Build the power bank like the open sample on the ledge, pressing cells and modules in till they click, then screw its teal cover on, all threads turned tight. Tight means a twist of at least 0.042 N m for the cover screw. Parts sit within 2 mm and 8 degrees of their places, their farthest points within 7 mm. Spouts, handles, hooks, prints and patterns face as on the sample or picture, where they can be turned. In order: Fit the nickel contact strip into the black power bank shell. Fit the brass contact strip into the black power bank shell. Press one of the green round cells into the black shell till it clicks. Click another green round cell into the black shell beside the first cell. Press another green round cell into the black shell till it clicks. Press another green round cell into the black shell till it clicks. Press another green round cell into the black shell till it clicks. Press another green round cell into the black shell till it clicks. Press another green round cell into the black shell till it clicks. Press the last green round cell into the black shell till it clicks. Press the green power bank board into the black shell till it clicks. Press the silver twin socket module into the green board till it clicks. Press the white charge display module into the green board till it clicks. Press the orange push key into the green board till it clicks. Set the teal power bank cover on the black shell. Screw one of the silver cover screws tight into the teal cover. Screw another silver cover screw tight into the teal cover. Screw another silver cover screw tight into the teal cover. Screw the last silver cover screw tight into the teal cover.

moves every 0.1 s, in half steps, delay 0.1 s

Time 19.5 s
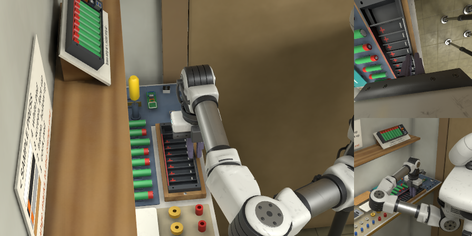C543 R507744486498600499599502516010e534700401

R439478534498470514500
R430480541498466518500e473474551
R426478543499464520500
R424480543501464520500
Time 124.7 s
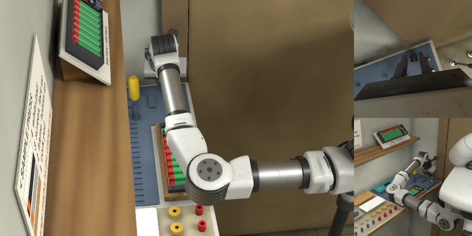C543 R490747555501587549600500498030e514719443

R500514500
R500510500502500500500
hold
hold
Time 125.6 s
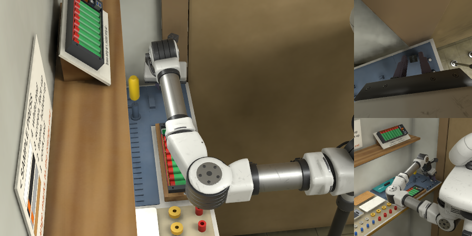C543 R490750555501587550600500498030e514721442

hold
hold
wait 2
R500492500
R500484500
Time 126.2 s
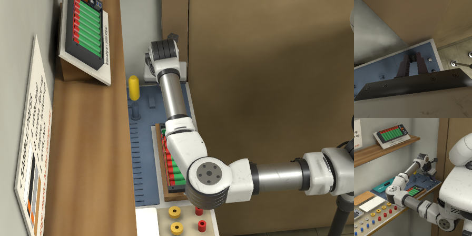C543 R490749555501587550600500498019e514720442

R501480494
R500480482500498500500
R500480454500496500500
R500484425498494500500
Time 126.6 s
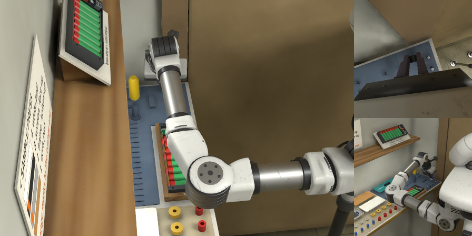C543 R491745551500587550600500500019e515718438

R500484403500492500500
R502484393500492500500
R500484389500492498500
R500486391498492498500e537512416
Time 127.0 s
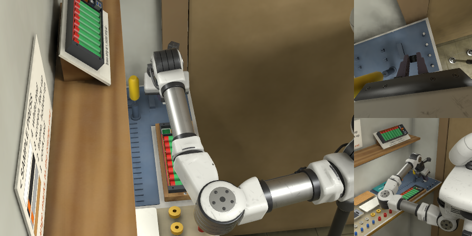C543 R491742530497587550600500506019e521719419

R499494399500492500500
R499502411500492500500
R500506437
R501504462
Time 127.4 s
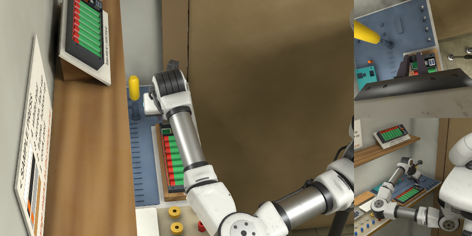C543 R491741512494586550599500511019e529722405

R500502484498498500500
hold
hold
R500502500
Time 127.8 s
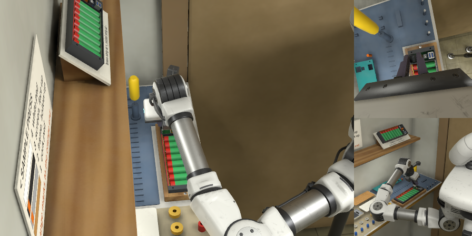C543 R491742510494587549599500512019e529722404

hold
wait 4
R500502500
R500506500
R500512500
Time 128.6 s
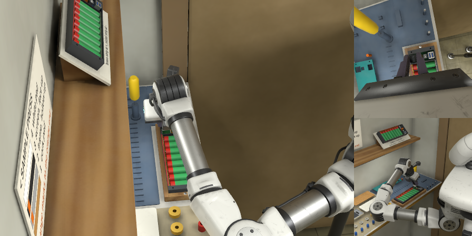C543 R491742509494587549599500512019e530723404

R500514500
R500512500
R500508500500500500510
R500504500500500500507
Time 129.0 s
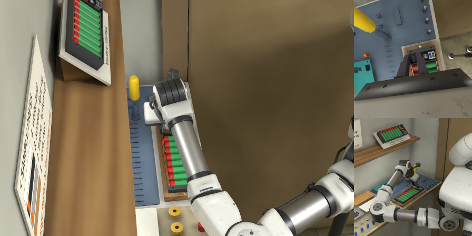C543 R491744509494587549599500512019e530724403

R500502500
hold
hold
hold
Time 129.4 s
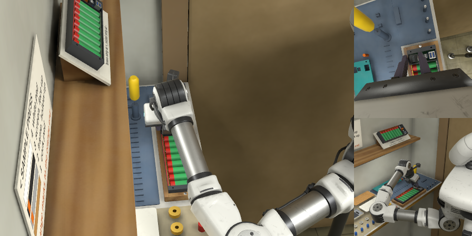C543 R491745509494587549599500512026e530724403

hold
R500494500
R500490500496500499500
R500494498470500496500
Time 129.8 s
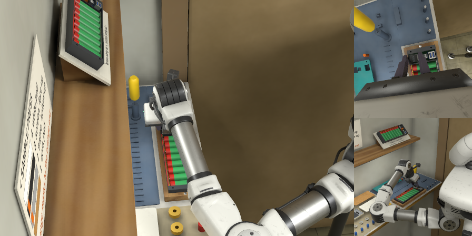C543 R491744509494587549599500512026e530723404

R501500496444500493500
R501502496430500493500
R501504494432500493474
R501502494456500496500
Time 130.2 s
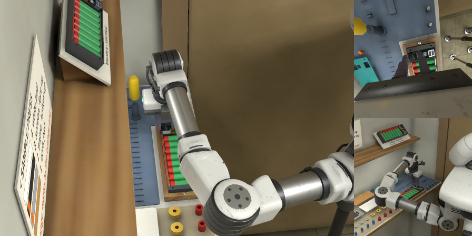C543 R491744508499600507599500511026e522703421

R500500498482500498500
hold
R500500500
hold
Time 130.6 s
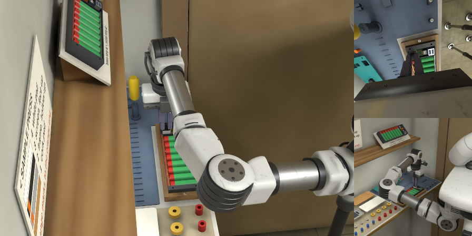C543 R491744508500600499599500511000e521700425

hold
R500504500
R500508500
R500510500
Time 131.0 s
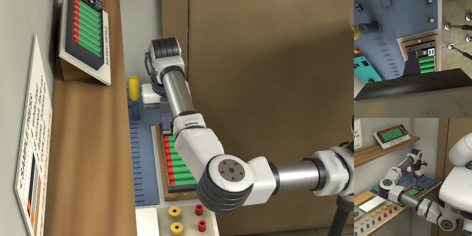C543 R491745508500600499599500511000e521701424

R500512500
R500514500
R500518500
R500520500
R500524500
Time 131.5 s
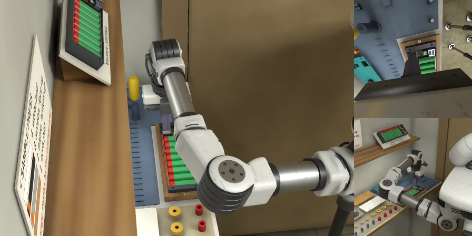C543 R491745508500600500599501512000e521701424

R500526500
R500526500
R500526500
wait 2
R500516500
R498508500500500498520
R494494501502498500500
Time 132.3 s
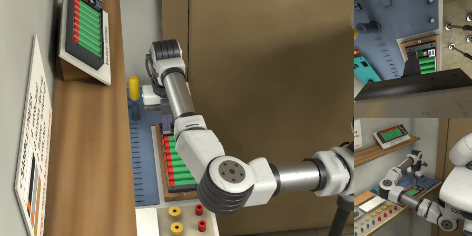C543 R491745508500600500599500512000e521701424

R484482502504494502500
R465478508511488507500
R448484511517482512500
R436498512522476515500e499520490
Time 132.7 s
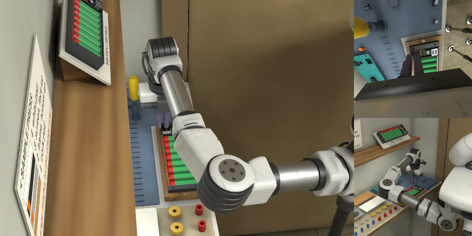C543 R486742509496600505598503518020e521701424

R432506513524474515500
R429512515526474514500
R427512515528474514500
R427512515528474514500
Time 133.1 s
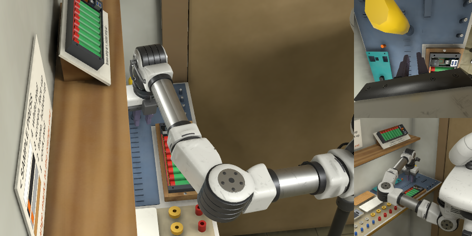C543 R472744512484597520593507536020e521707421

R428510513529474512500
R428506513527476508500
R428502511526478503500
R444500511518484500500
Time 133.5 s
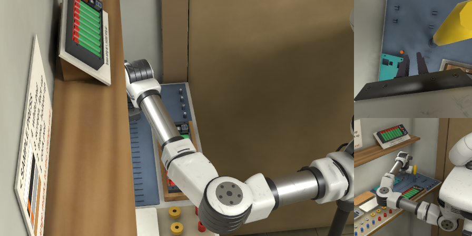C543 R457745515473590535584504554020e520713421

R463500505512490502500
R482498502506494501500
hold
hold
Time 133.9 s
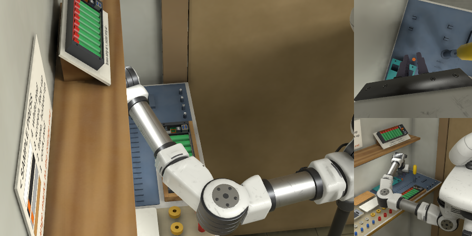C543 R450745515470587540580500560020e520715422

hold
R500504500
R500508500
R500514500
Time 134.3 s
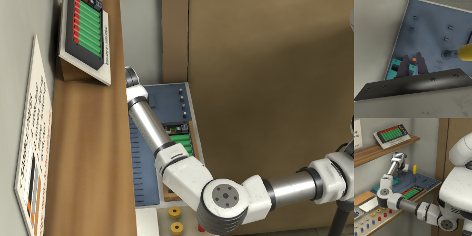C543 R450746516470587540580500560020e520715422

R500518500
R500516500
R498510500
R498506500
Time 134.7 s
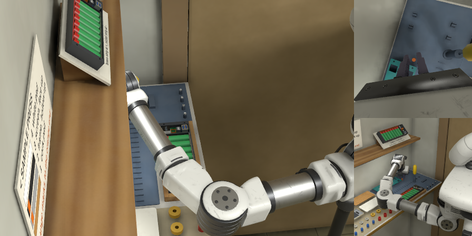C543 R449749515470587540580500560020e520716422

hold
hold
R502500500500500500488
hold
R500500500
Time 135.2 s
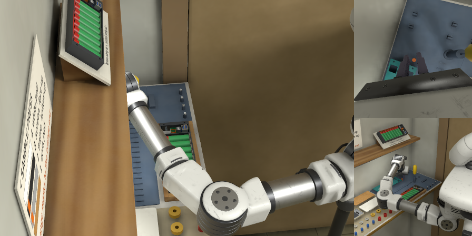C543 R450749516470587540580500560020e520717422

hold
hold
hold
R500492500
R500484500
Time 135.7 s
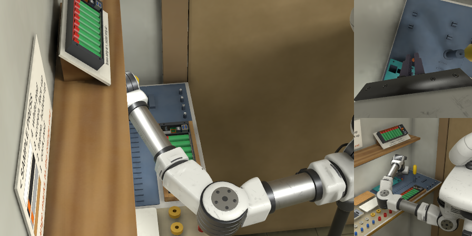C543 R449749516470587540580500560009e520716422

R504478501500498500500
R512476502500494500500
R531478498500482498500
R547484492501472496500
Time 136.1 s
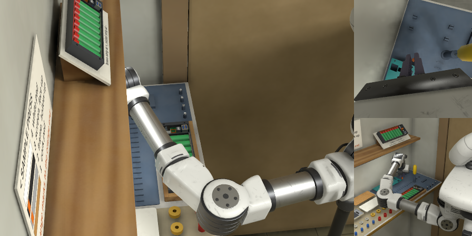C543 R451745516469587539578500562009e520713421

R560488486499462496500e514480474
R569488483497454494500
R573488485497450494500
R570488487497450496500
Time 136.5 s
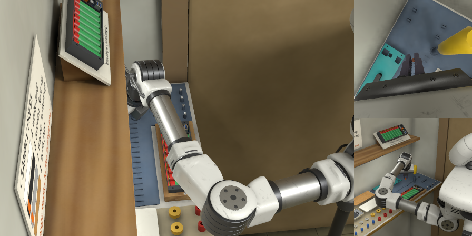C543 R464742513462588527557499582009e523707416

R570490489496450498500
R572490489496448499500
R572492489498448502500
R570496489499450504500
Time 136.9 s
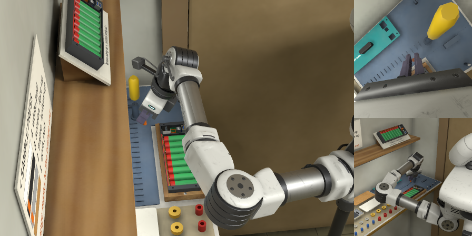C543 R479739510456589510523501597009e524698417

R564504490499454506500
R555510493499460506500
R537512495499472504500
R521510497502484502500
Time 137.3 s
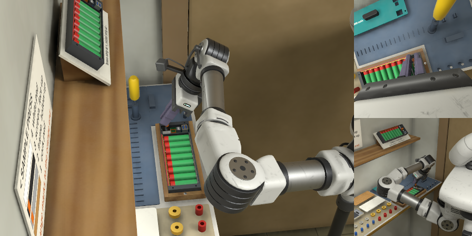C543 R492740509451587495493501600009e524693421

R508506497
R504502501
hold
hold
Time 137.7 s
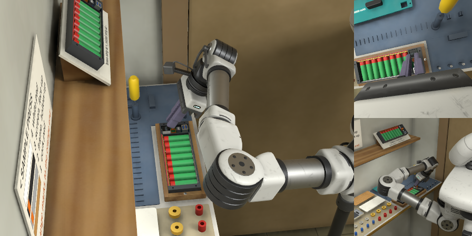C543 R493741508450587494488500599009e524694422

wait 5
R500504500
R500506500
R500512500
R500514500
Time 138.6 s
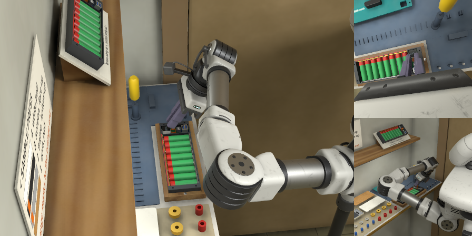C543 R493742508450587494488500599009e524694422

R500512500
R500508500500500500507
hold
hold
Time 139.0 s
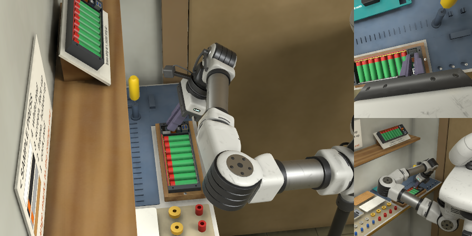C543 R493744508450587494488500599009e523695422

hold
hold
R500494500
R502488500501500494500
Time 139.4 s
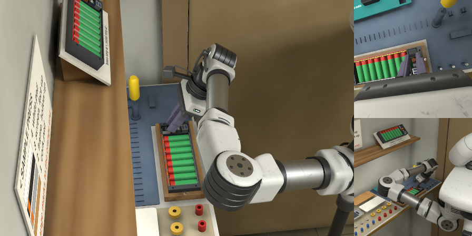C543 R493744508450587494488500599016e523695422

R504490501502500470500e494518501
R508498501505500444500e487538504
R510506501507500430500e489528509
R510506501509500433484e493512511
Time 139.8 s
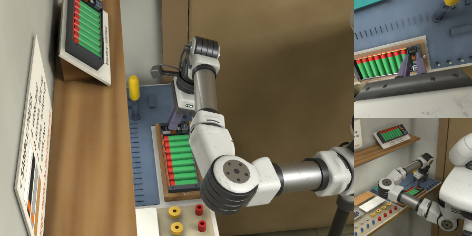C543 R495744508481598497489501599016e522699423

R506500503505500458500e497500508
R502500502502500484500
hold
hold
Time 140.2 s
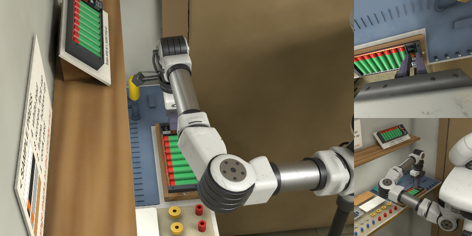C543 R496744509500600499489501599016e521700424

hold
hold
hold
hold
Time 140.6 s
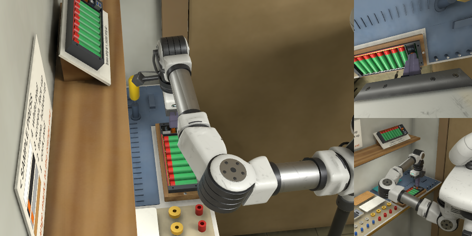C543 R496744509500600499489501599000e521700424

R500504498
R500508498
R500512500
R500512500
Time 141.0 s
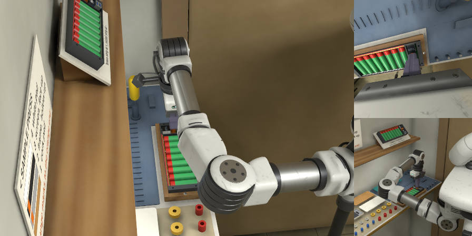C543 R496745509500600499489501599000e521700424

R500514500
R500516500
R500520500
R498522500
R498524500
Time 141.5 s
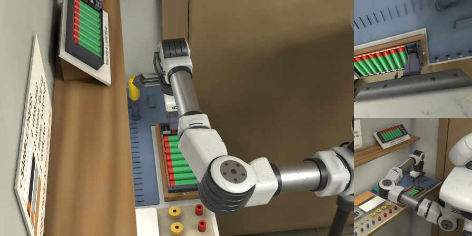C543 R496745509499600500489500599000e521700423

R500526500
hold
hold
R498518500
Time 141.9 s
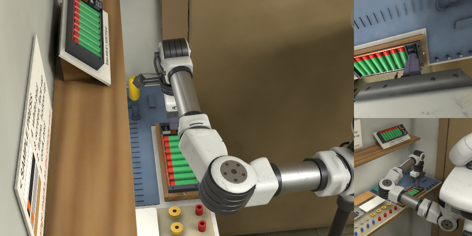C543 R496745509499600500489500599000e521700423

R498508500500500498540
R492496497500500500540
R481486489499500504540
R463482477498500512540
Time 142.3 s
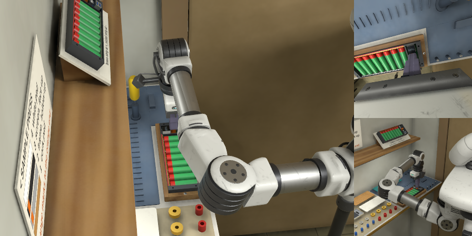C543 R495744508499600499489500599000e521699423

R446486467498500518540
R432494461497500522540
R427502458497500522540
R423504454497500524540
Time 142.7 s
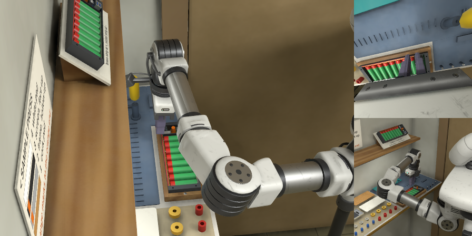C543 R483742501487599498489501599028e524697419

R423504454497500524531e512506473
R425504454499500524500
R425506456499500524500
R425504456497500524500
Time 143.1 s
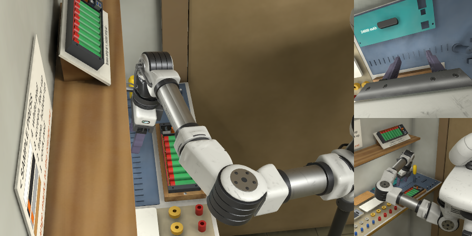C543 R467743492471596496489500599066e526698414

R425504456497500524500
R431504459497500524500
R438504464497500520500
R457502474498500514500
